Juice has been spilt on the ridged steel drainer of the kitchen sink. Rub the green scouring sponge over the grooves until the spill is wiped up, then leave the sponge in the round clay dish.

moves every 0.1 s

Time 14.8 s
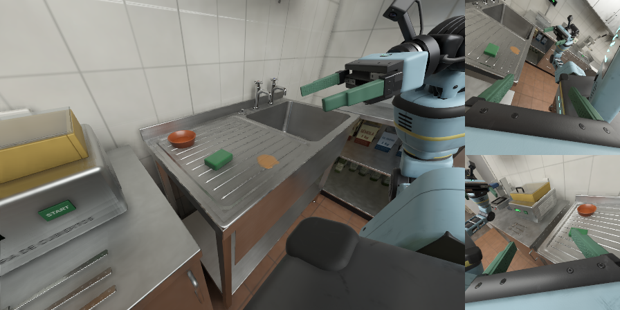C534 R536518329408538505508506600110e612569320 L452507271580537547559464428110e389554213

hold
Re497501502
Re492503506
Re488505509
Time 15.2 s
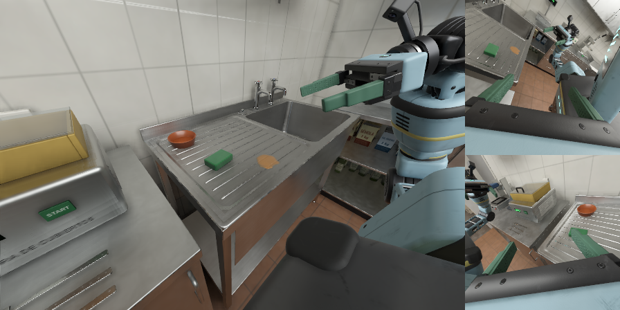C534 R536519329408538505508506600110e611570321 L452507271580537547560464428110e389554213

Re486505511
Re485505511
R501500500e484504511
Re483504511
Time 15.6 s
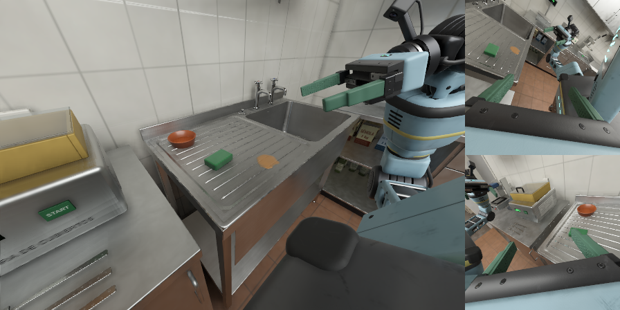C534 R537518329408538505508505600110e604572325 L452507271580538547560464428110e389554213

Re483504511
Re481503512
Re480503512
R500500500e479502511
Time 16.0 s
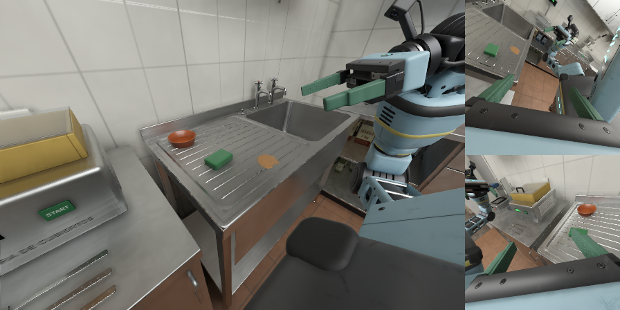C534 R536518329408538505508505600110e596573330 L452507271580538547560464428110e389553213

Re478501511
R499501501499501500500e478501511
R495505504498505498500e487501506
R490509508498510497500
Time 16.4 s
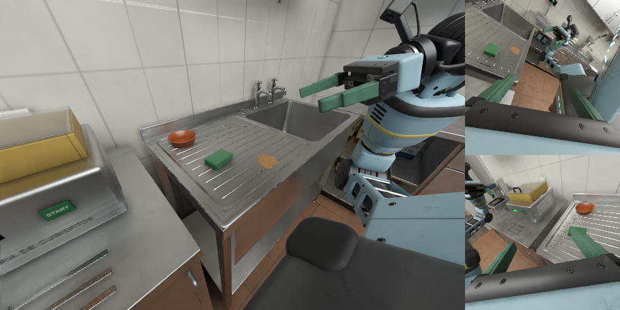C534 R535520330409540509513507599110e588574334 L452507271580538547559464428110e389554213

R487512511497514496500
R485515513496516495500
R484515514496517494500
R483515513496517495500
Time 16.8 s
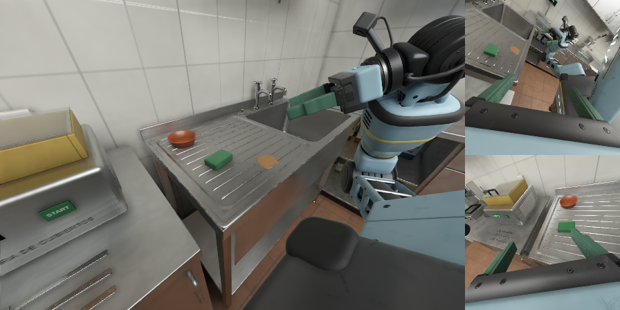C534 R528526335417548527536510593110e591574333 L452507271580538547560464428110e389554213

R484515513496517496500
R484515513496517496500
R484515513495517496500
R484515513495517496500e512480500
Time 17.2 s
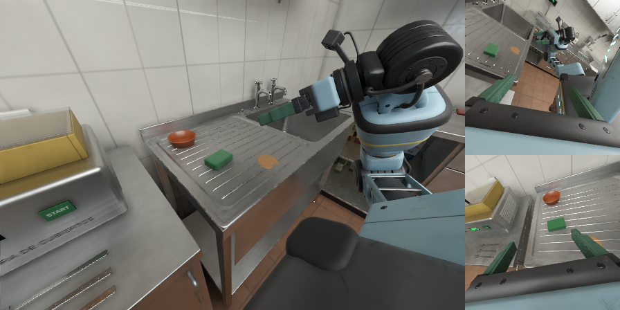C534 R521533341429555544559513579110e597569332 L452507271580538547560464428110e389554213

R484515513496517496500e512475501
R484515513496517497500e510471501
R486514512496517498500e502474504
R487514512496516498500e485486511
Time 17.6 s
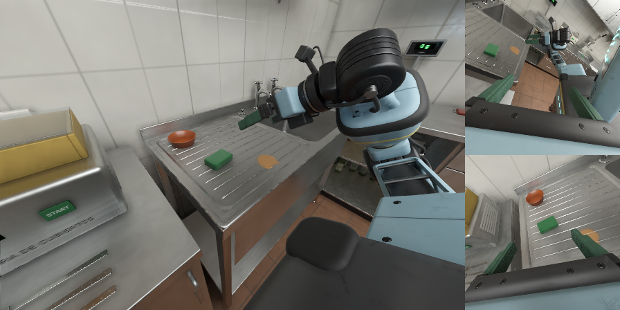C534 R515539346445562556578514561110e600558333 L452507271580538547560464428110e389554213

R485515512496516498500e473493516
R484515512496517498500e467495517
R484515512496518498500e463499517
R484515511496518498500e464495514
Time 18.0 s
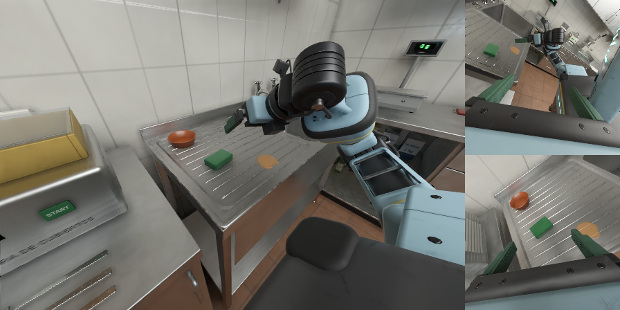C534 R508545351463567564591514538110e587556340 L452507271580538547560464428110e389553213

R484516511496518498500e473485510
R484515512497518498500e483476508
R484516512497517498500e485471506
R484517511497517498500e481471505
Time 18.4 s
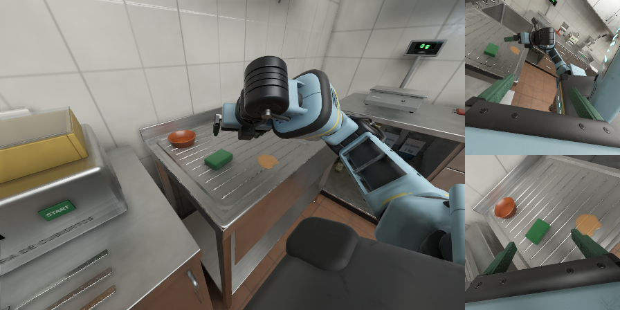C534 R501552356483571569598512512110e577547343 L452507271580538547560464428110e389554213

R484517511497518498500e478474505
R484516511497518498500e475474504
R484516510498518498500e473476502 Le500501499
R485516510498518498500e472479501
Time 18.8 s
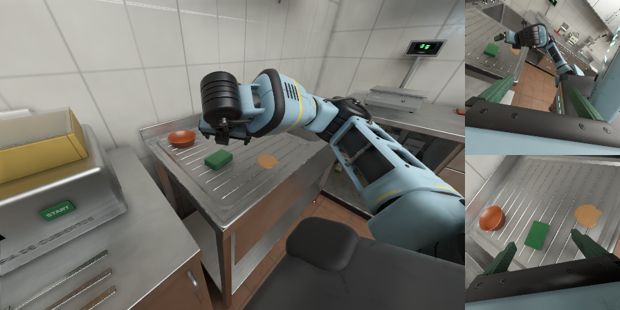C534 R494559361504573568598509485110e566536345 L452507271580537547559464428110e389554213

R484516510498517498500e470483500
R484515510499517498500e467483498
R484516509499518497500e465486497
R484514509499518497500e464490496
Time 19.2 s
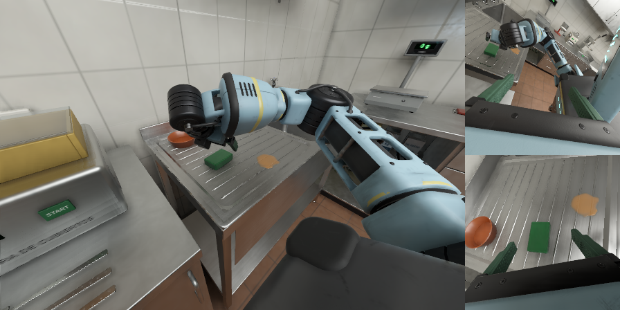C534 R487565365525573563591505459110e552529344 L452507271580538547560464428110e389554213

R484514509499517497500e464494495
R484515509499517497500e464495493
R486512507499515497500e468495492
R489509505499511498500e475493492
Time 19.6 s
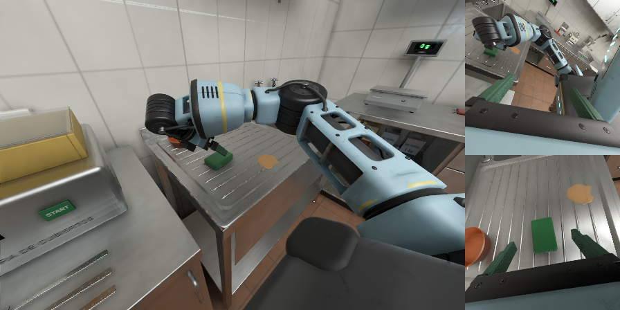C534 R481571368542573554579500438110e537526341 L452507271580538547560464428110e389554213

R494505503500506499500
hold
hold
hold
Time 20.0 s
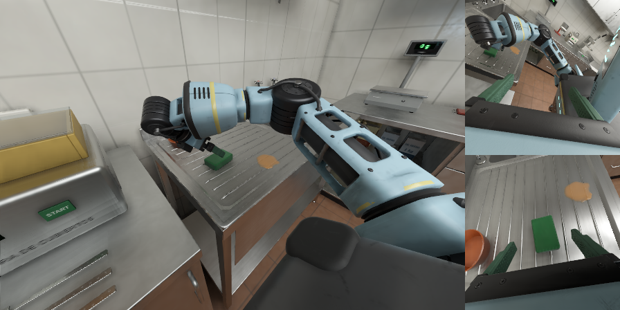C534 R480572369545572553577500436110e533525340 L452507271580538547560464428110e389554213

R504508504e502497500
R507516507500499500493e507497501
R510521510e506497501
R510522511500499500491e507497501
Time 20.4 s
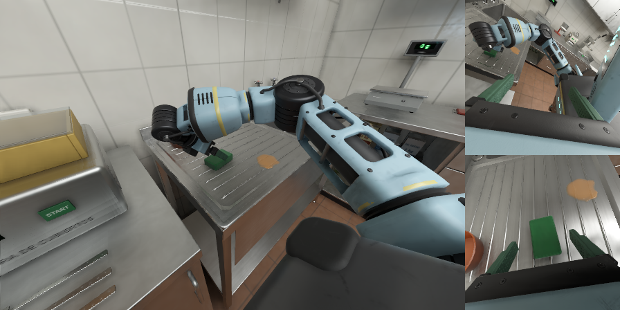C534 R483578372544572553577500436096e535524340 L452506271580538547560464428110e389553213

R509522510
R507520509500500500494
R507518508
R506513507
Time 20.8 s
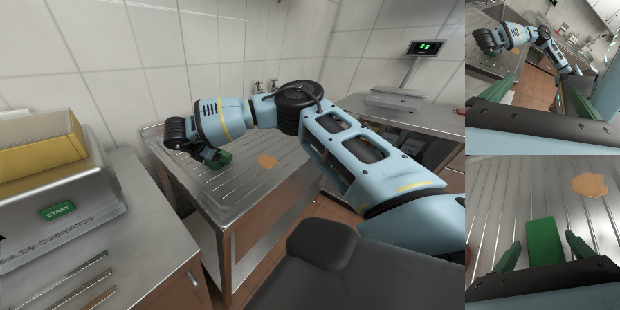C534 R486587376544572553577500436088e537527341 L452507271580537547560464428110e389554213

R503508503
R501503501
R500500500
R500500500500500500460
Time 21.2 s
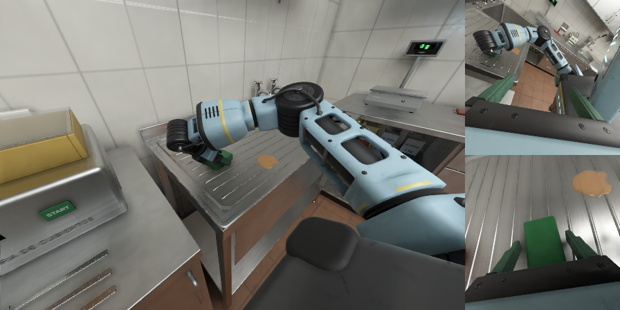C534 R487588377544572553577500436088e537528342 L452507271580537547560464428110e389554213

R500500500500500500460
R500500500500500500460
R500500500500500500465
hold
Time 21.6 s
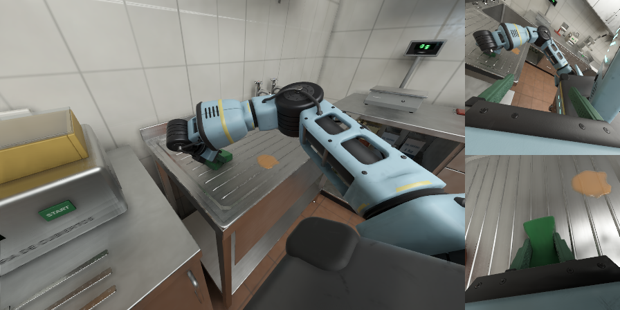C534 R487588377544572554577500436038e537528342 L452507271580537547560464428110e389554213

R500500500
hold
hold
R504491498500497500500
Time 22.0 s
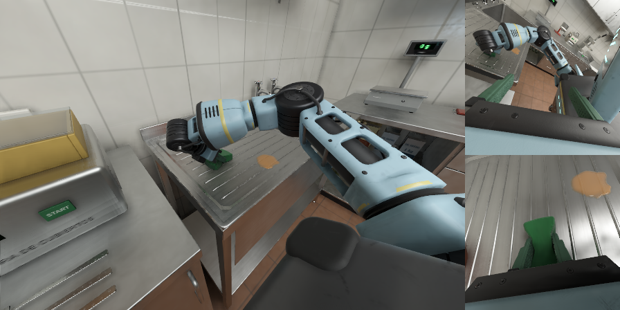C534 R487588376544572554578500437037e537528342 L452507271580537547560464428110e389554213

R509481497500493500500
R515477496500489501500
R518481495499486500500
R519488495500483500500
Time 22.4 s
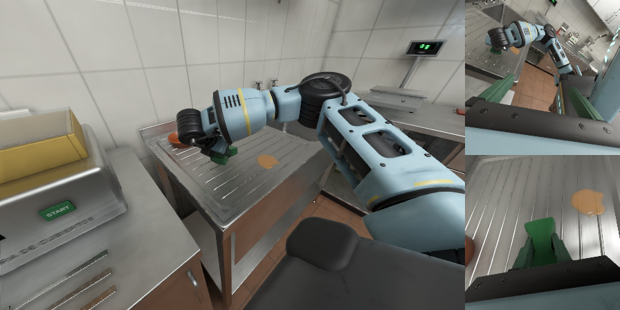C534 R493579375533572560588500452037e549523342 L452507271580537547560464428110e389554213

R518495495500482500500
R518499494500482500500e538497498
R518500494500482500500
R518501493500482500500
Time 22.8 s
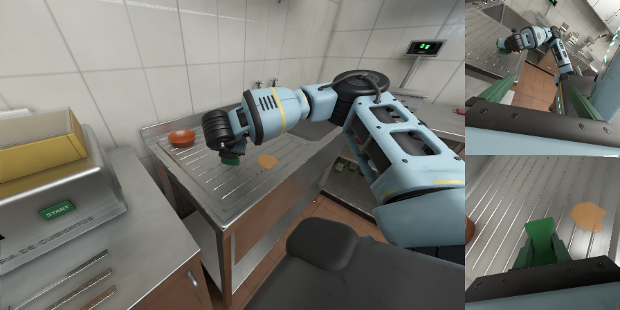C534 R501578372516572567597500477037e566522342 L452506271580537547559464428110e389554213

R518502493500482500500
R518503493500482500500e544520494
R518503493500482500500e546527492
R521505493500482500500e548529487
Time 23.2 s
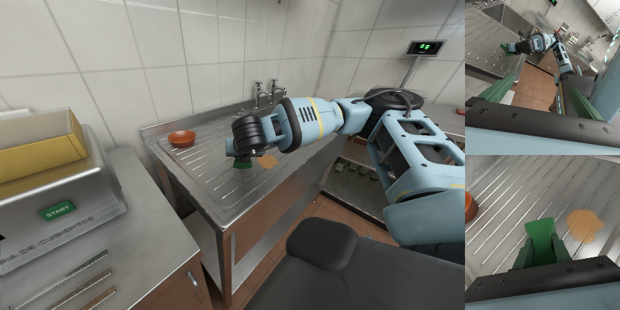C534 R509580369497572569600500504037e585530339 L452507271580537547560464428110e389554213

R523507492500482500500
R521508492500485500500
R515506493500489500500
R508504496
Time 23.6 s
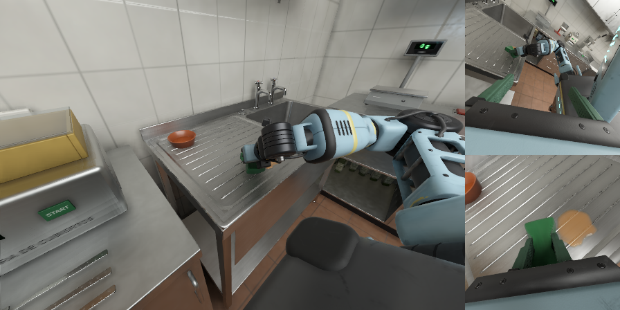C534 R517582366483573567597500524037e603539332 L452506271580537547560464428110e389554213

hold
R500500501500500500500
hold
R500500500
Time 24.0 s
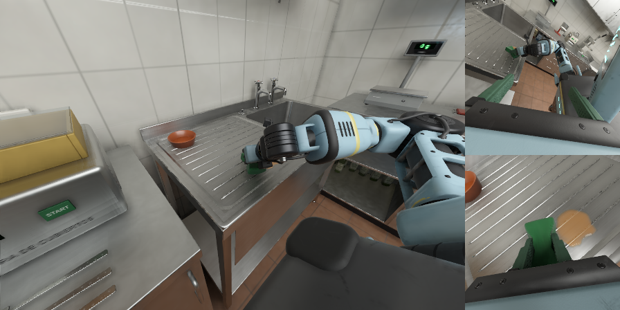C534 R517582366483573567597500524037e604540331 L452507271580538547560464428110e389554213

R501502501
R508511509
R516519518
R514516523500500500500
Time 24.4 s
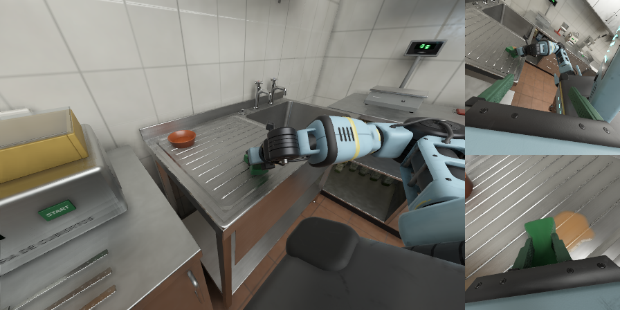C534 R521587371483573567597500524037e607542329 L452507271580537547560464428110e389554213

R510507527
R518503531
R531502534
R539501535
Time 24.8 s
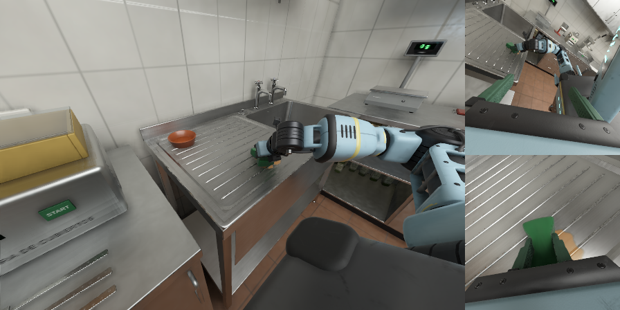C534 R530588384483573567597500525037e612545325 L452507271580537547560464428110e389554213

R539501533
R535502521
R530501507
R517501490
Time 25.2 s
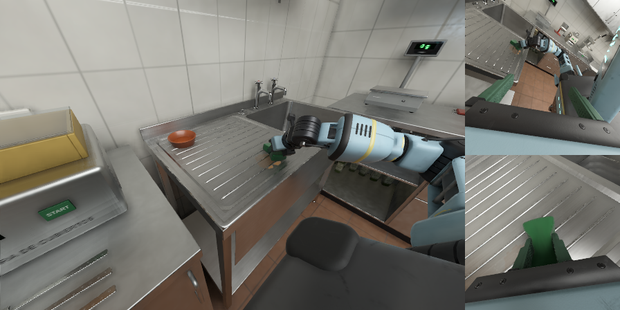C534 R543588391483573567597501524037e620549317 L452507271580537547559464428110e389554213

R502501478
R483502469
R468502465
R461501464
